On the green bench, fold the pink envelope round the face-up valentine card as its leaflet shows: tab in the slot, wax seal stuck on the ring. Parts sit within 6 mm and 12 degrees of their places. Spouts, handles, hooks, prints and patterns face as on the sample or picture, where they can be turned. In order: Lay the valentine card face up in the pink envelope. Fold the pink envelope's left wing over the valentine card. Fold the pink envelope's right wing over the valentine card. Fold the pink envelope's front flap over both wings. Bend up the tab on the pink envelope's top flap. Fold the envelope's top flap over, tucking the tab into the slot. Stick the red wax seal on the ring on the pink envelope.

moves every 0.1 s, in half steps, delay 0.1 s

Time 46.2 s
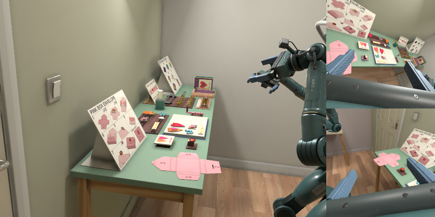C517 R623578617439522424421471554110e720605667 L588545526436537568553457573110e614589450

hold
B504502501
B513506505
B525513510
B537519515
B546524518
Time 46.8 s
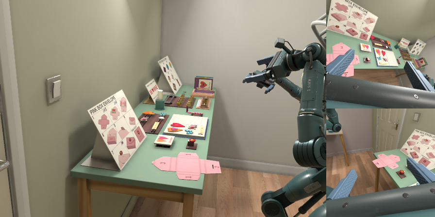C517 R614578614441522422420470553110e712605666 L581545522435537566552458574110e610589448

B552526520
B554527521
B553527521
B548525520
B542521517
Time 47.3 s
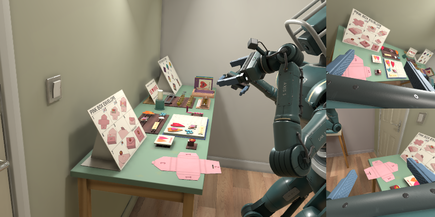C517 R578578598447522418416471546110e674605658 L553545504430537561546457578110e588589433

B532516513
B520510508
hold
hold
hold
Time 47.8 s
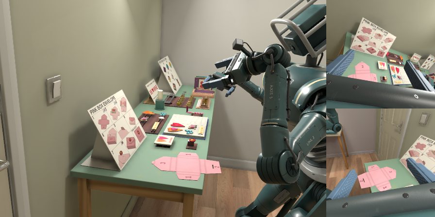C517 R564578590450522416415471543110e653605653 L541545495428537559543457579110e577589424

hold
hold
hold
hold
hold
L496498501502498500500
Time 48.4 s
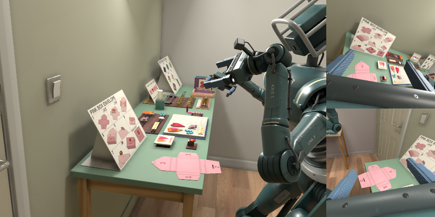C517 R564578591450522416415471543110e654605653 L542545496428537559543457580110e578589424

L491492502508496502500
L487486502512494502500e500502500
L481480502516492503500e500500500
L477474504520490504500e498500502
L473470503525488507500e502502500
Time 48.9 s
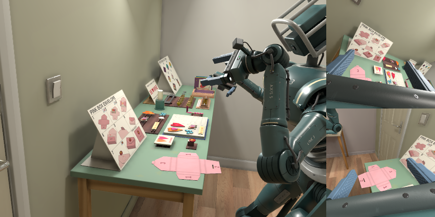C517 R564578590450522416415470543110e654605653 L538541496424530558540450577110e577589425

L471466502529486510500e505502497
L469460502531486510500e500502500
L467452502534488513500e497502504
L467448500538488516500e499504504
L472444499541490518500e502506502
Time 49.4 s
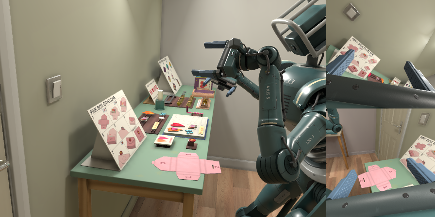C517 R564578591450522416415471543110e654605653 L530531497416506554537433565110e577589425

L478442500541492520500e499506504
L482440500540494524500e499504504
L491438504539500528500e499504504
L500440508537504532500e500506502
L509444514532510533500e499506504
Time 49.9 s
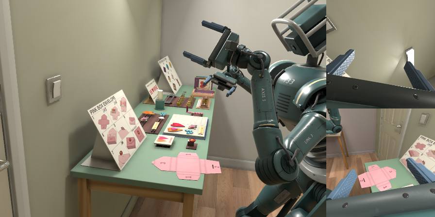C517 R564578590450522416415471543110e654605653 L526514498417469546551423538110e577590426

L520448522530516534500e499506504
L531456530524522535500e499506506
L541468541515526538500e501508504
L551484553507530536500e501508504
L557500564497536534500e499506504
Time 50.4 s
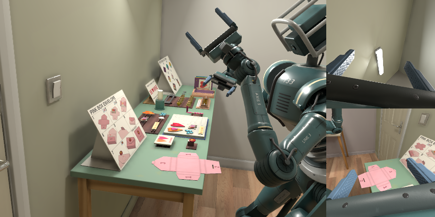C517 R564578590450522416415470543110e654605653 L533503506442435549578438510110e577592427

L563518575488540530500e499506504
L563540584479540526500e499506504
L562564588469540521500e501506504
L556590590460540515500e502506502
L548610589451536509500e500504502
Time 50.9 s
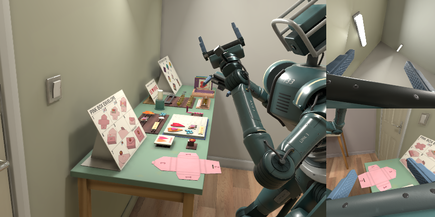C517 R564578590450522416415471543110e654605653 L550513528481437575589457487110e576593428

L541630583444532503500e500504502
L528652577436526496500e500504502
L516664562431518491500e500504502
L504672544429510488500e500502502
L493678527428502484500e500502502
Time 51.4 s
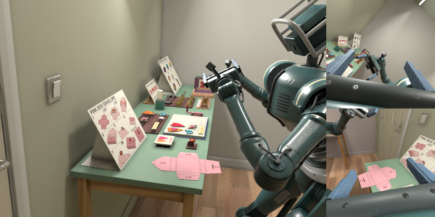C517 R564578590450522416415471543110e654605653 L558552547502487599585448491110e576595429

L482674507428492482500e500502502
L474668489430484484500e500502502
L465656473434476485500e500502502
L459644459438470486500e499504504
L455632446441464488500e499504504
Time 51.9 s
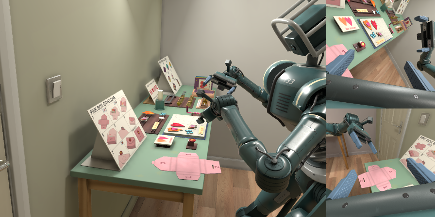C517 R564578590450522416415470543110e654605653 L552597545493548587574444537110e577597430

L455616436445462491500e499504504
L456598432450460494500
L459582431456458497500
L461566429461458501500
L465552430467460504500
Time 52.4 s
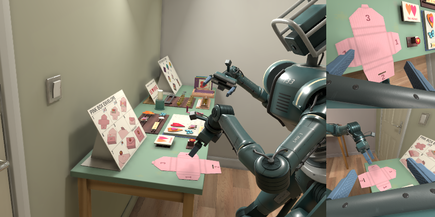C517 R564578590450522416415471543110e654605653 L540625528471582549548468582110e577598431

L470540435471464504500
L473532440474466507500
L477524449478468508500
L483516454482472507500
L487512463487478506500
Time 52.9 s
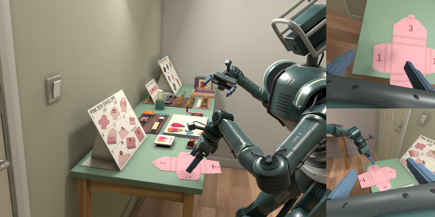C517 R564578590450522416415471543110e654605653 L532634512455588516520492598110e577598431

L488508469489484506500
L492504478493488505500
L496502487495492503500
L499502494498496502500
hold
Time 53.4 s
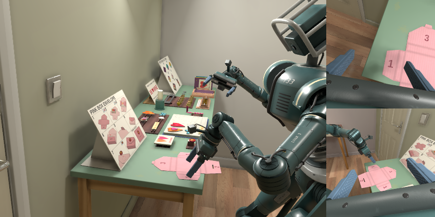C517 R564578590450522416415471543110e654605653 L530635505450587504507500600110e577599431

hold
R479520502507498495494 L500500500500500500460
R456540504512498490500 L500500500500500500460
R438556506517496485500 L500500500500500500460
R431562507520496483500 L500500500500500500460
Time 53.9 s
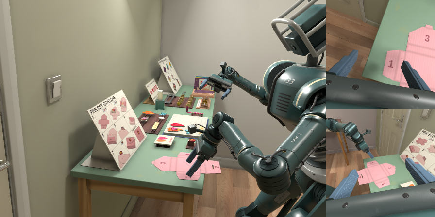C517 R558584591452529417413472541104e650601656 L530635505450587504507500600091e577599431

R433564509522496484500 L500500500500500500460
R441560511521496486500e432468513 L500500500500500500460
R447556512519498485500e429522488 L500500500500500500460
R441562511522496482500e418544474 L500500502500500500460
R428574512527494479500e401538466 L500500502500500500460
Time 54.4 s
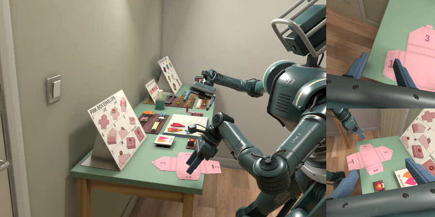C517 R542600594462551423408479532104e633591662 L530635505450587503507500600053e577599432

R421580517531494478500e394526461 L500502500500500500460
R420580525533494476500e395516455 L498500498500500500460
R419576531533494476500
R420572533531494476500 L500500500
R431560531529496479500
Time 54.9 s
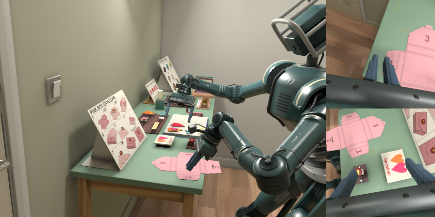C517 R520621600480577439403492522104e605597650 L530635505450586503507500600008e577599432

R446546526523496484500
R466528518514498491500
R486512509
R497504504502500500500
hold
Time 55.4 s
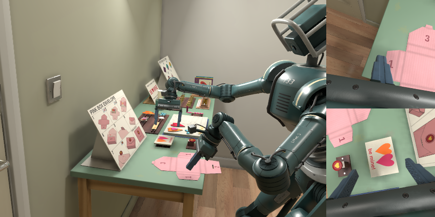C517 R510630605491586450402500519104e589594640 L530635505450586503507500600000e577599432

hold
R498516489
R494542476
R494556470
R495552475500502498500
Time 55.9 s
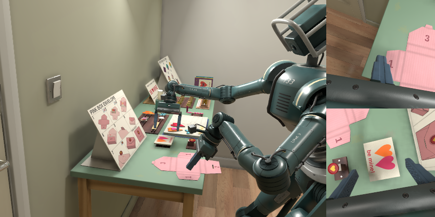C517 R509635601491586451402500518104e589596639 L530635505450586503507500600000e577599432

R496542481
R498534487500500500478
R499522494
hold
R500502500
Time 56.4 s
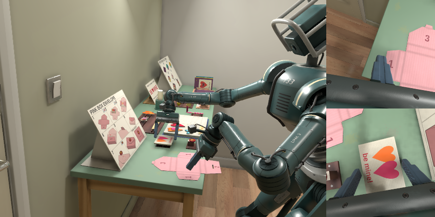C517 R509644598491587451402501519085e588600635 L530635505450586503507500600000e577599432

hold
R500500502500500500497
hold
hold
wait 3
R500474498
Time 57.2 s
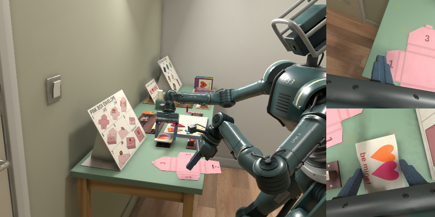C517 R509645598491587451402501519080e588600635 L530635505450586503507500600000e577599432

R503450493
R516446471500498502500
R530460443500496500500
R540480418500494500500
R548498401500494500500
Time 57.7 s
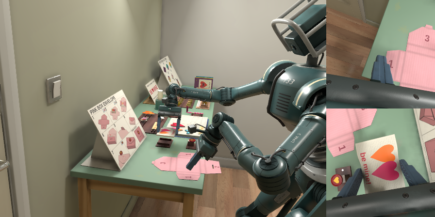C517 R512635591491587451402500518080e589598637 L530635505450586503507500600000e577599432

R553508396500494500500
R554508392500492500500
R551506394498492500500
R553506396498492500500
R549506404500492500500
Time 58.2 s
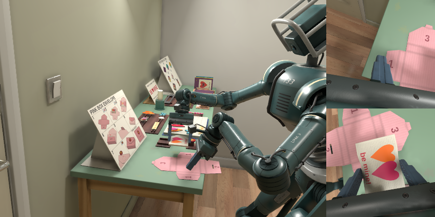C517 R526635564494587450401500511080e589604633 L530635505450587503507500600000e577599432

R541504416500494500500e489522461
R524502452
hold
hold
hold
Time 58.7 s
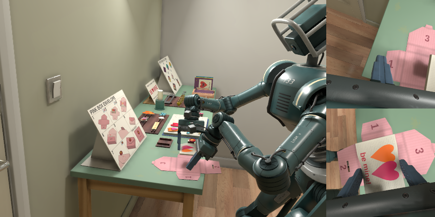C517 R534636547496587450400500507080e587608626 L530635505450586503507500600000e577599432

R500500500
hold
R499510494 L500514500
R497530485500500498500 L500540502498502500500
R494542478 L499558504496502499500
R494542478498498498500 L499554504496502501500
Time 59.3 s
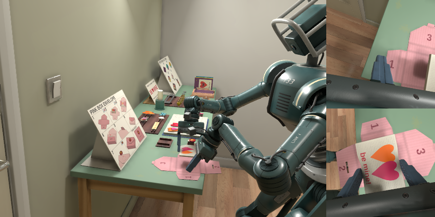C517 R534639546497587450400500507080e587609625 L530639506450587503508501600000e578600432

R497536483 L501546504
R500528490500500500500 L500536502
R501520496500500500505 L500524502
R500514500 L500512500
R498512500500500500500
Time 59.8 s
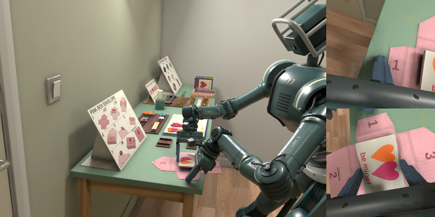C517 R534648542498586450400501506082e587612621 L530649506449586502508503600000e579604433

R498512500
R500514500
hold
hold
L499510504
L498506508498500498500
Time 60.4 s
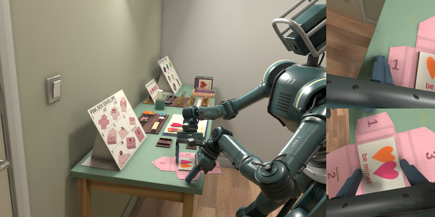C517 R533648542497586449400500507085e588612621 L530649506449586502508503600000e580604433

L498506510498502498500
L499506514
L499506516
L499504518
L499500516
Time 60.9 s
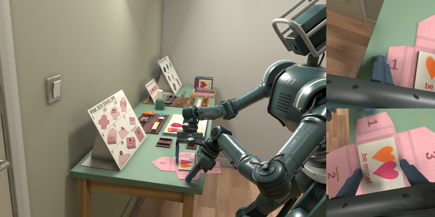C517 R533648542497586449400500507085e588612622 L530649507449586500508505600000e578604435

L498494510502500498500
L499488506
L499486506
L500494502
L499502496
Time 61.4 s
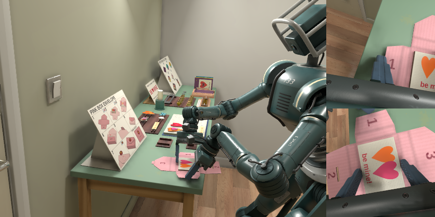C517 R533648542497586449400500507085e588612622 L530647509450587501508504600000e577604436

L499510496
L498514498
L499510504
L498502508
L500494510
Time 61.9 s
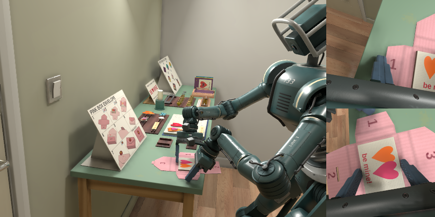C517 R533648542497586449400500507085e588612622 L530649508450586501508504600000e578605435

L500482510504500499500
L500472518506502499500
L501472529506502499500
L502480543506502499500
R500514500500500498500 L503492556
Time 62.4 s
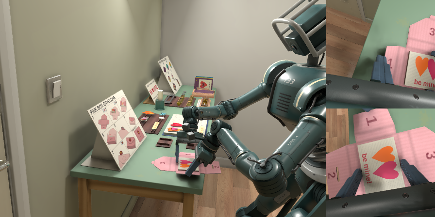C517 R533648542497586450400500507085e588612622 L530644511450587502508502600000e577604437

L506510554
L501520537
L502518521
L500516510
L500512502
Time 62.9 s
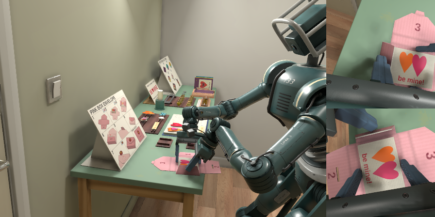C517 R533648542497586449400500507085e588612622 L531646521450587504509500600000e574607445

L497508495
L496508487
L498508481
L498508481
L497508483
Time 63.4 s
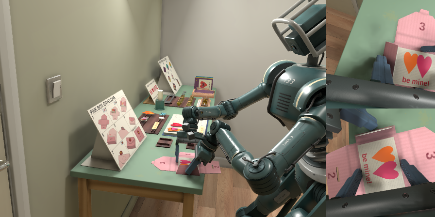C517 R533648542497586449400500507085e588612622 L531647518450587504509500600000e575607443

L496508491
L498508498
L499506506
L500500508
L498492508
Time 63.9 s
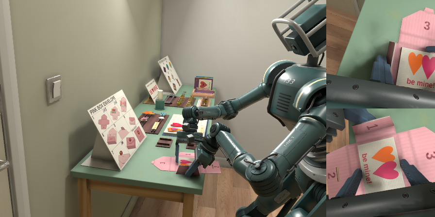C517 R533648542497586449400500507085e588612622 L531649517450587505509500600000e576607442

L498486508
L499482514
L500482520
L501488529e486496522
L500498531e487500524
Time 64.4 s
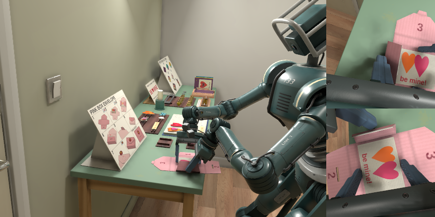C517 R533648542497586450400500507085e588612622 L531645520450587504509501600000e574607444

L501510527e492506521
L500516520
hold
hold
hold
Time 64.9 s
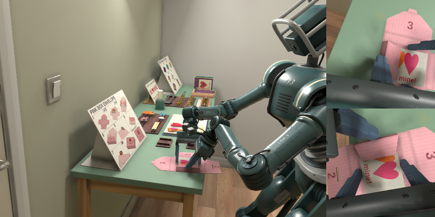C517 R533648542497586449400500507085e588612622 L532645526450586505509500600000e572607449

hold
L498490498
L498472498498500500540
L499450504500506500540
L499448504500512500540
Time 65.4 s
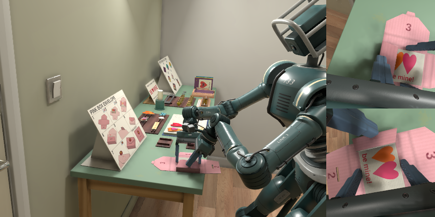C517 R533648542497586449400500507085e588612622 L532641525450586505510500600003e571606449

L497464507500528500540
R500510498 L498486512500544500538
R500494500 L499494516500552500500
R500476500500502498500 L499498516500554500500
R499458506500510500500 L500498518500554500500
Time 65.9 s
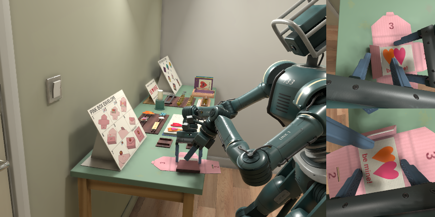C517 R533647542497586450400501507085e588612622 L532634528455587521543500590048e569601445

R501454515500520500500 L502498519500554500500
R502470523500534500500 L503500517500554500500
R500490531500546498460 L503504517500554500500
R500498533500552498460 L503504517500552500500
R499500535500552500460 L503504517500552500500
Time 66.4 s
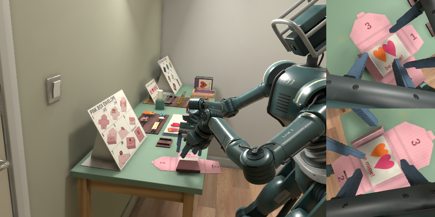C517 R533640547484587453406501535079e590611627 L532634533471587540581500558054e570596440

R501500537502554500460 L503506517500554500500
R503502537500554500460e530516512 L503506517500554500500
R501500537500554500460e529518506 L503508515500554500500
R501502537500552500460 L506512513500552500500
R501502537502552500461 L504522513500544500500
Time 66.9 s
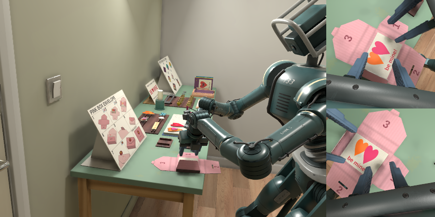C517 R534639557463587467435501576034e598614631 L533636538494587549599500513054e567594441

R503506539502554498500 L504532513500536500500
R502510541502554498500 L502542509500520500500
R502512543504552501500 L501546504
R503516545504552501500 L500542500
R503518545504552501500e507506497 L500532500500500502500
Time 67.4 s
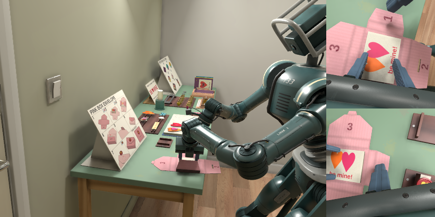C517 R534642568452587491479499598000e603618631 L534646540505587550600499491054e567597446

R503522537504542501500e499496506 L500520500
R501526527504528501500e494488511
R499530514502514498500e493488513
R499530504500506498500e498494508
R498518498
